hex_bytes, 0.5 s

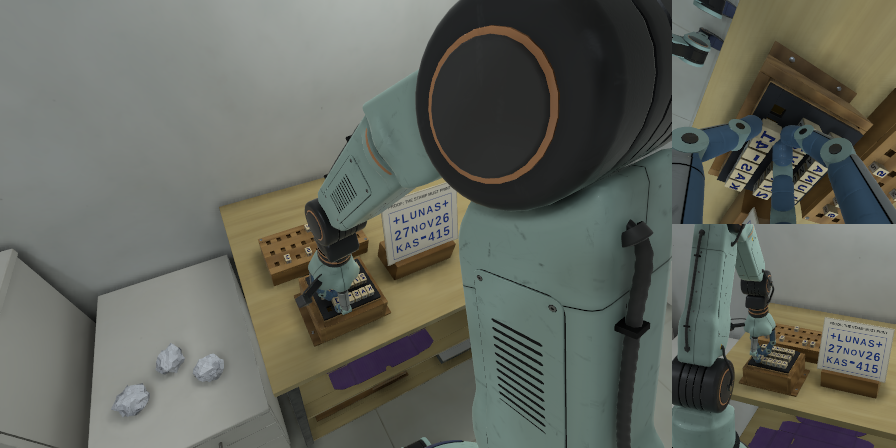R -6 598 358, -2 100 5, -42 -6 91, 12, tips 0 -30 146, 6 2 147, -6 2 147. Base. Camera 705, 0 73 69, 100 0 0

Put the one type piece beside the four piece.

80180082E800800800ED5800800800800800800800800800800800800
